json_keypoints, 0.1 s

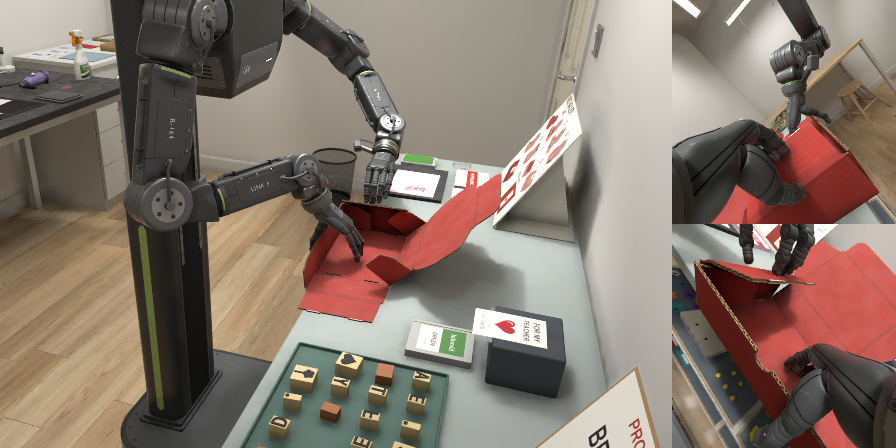R 313 -49 820, -10 -3 -99, 95 28 -10, 81, tips 13 -6 103, 18 89 104, 3 90 105, -11 90 102, -23 87 86. L 356 98 888, 2 -44 -90, -4 90 -44, 40, tips 13 -13 105, 18 -66 106, 3 -66 105, -11 -66 102, -24 -67 92. Base. Camera 590 -1135 1430, -22 87 -44, 96 27 5
{"right": {"points": [324.5, -44.7, 939.1, 264.6, -62.8, 825.0, 360.6, -34.7, 814.5], "thumb": [13.2, -6.3, 102.8], "index": [18.0, 88.9, 104.3], "middle": [3.3, 89.9, 105.1], "ring": [-10.6, 89.8, 102.5], "little": [-23.3, 87.2, 86.1]}, "left": {"points": [353.7, 150.7, 995.9, 354.7, 124.8, 875.0, 357.2, 70.8, 901.5], "thumb": [12.9, -13.3, 104.8], "index": [17.9, -66.4, 105.7], "middle": [2.9, -65.7, 105.3], "ring": [-10.6, -66.3, 101.9], "little": [-23.5, -67.3, 92.2]}, "base": [0.0, 0.0, 0.000]}

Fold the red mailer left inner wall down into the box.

{"right": {"points": [327.6, -44.4, 929.3, 263.4, -63.5, 817.9, 358.2, -35.2, 803.3], "thumb": [13.2, -5.8, 103.7], "index": [17.9, 88.7, 103.9], "middle": [5.5, 88.5, 106.9], "ring": [-10.6, 89.9, 102.5], "little": [-23.5, 88.2, 85.2]}, "left": {"points": [356.2, 143.9, 990.4, 357.2, 122.2, 868.6, 359.5, 67.5, 893.1], "thumb": [13.5, -14.1, 104.1], "index": [17.6, -65.7, 105.7], "middle": [2.9, -65.7, 105.4], "ring": [-10.6, -66.5, 102.0]}, "base": [-0.1, 0.0, 0.000]}
